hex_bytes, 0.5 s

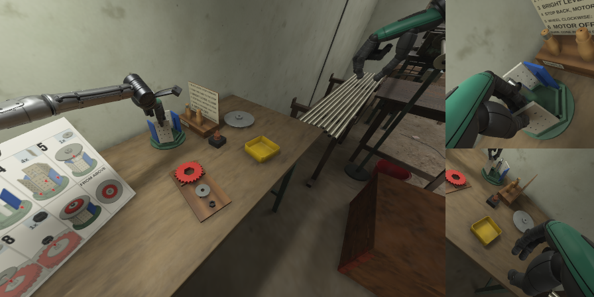R 382 138 453, -2 100 1, -81 -2 58, 21, tips 14 29 124, 23 65 125, 7 65 125, -10 40 66, -21 39 59. L -248 363 581, -1 100 9, 26 9 -96, 1, tips 14 -39 125, 23 -55 126, 6 -55 125, -10 -43 56, -22 -42 51. Base. Head 0 36. Camera 497, 0 65 76, 100 0 0

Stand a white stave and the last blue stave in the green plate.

800800800800800800C858008008008008008008008008008008008008008008008137828297E37F9800FFF800800800800800800800800800800800800800800800800800800800800
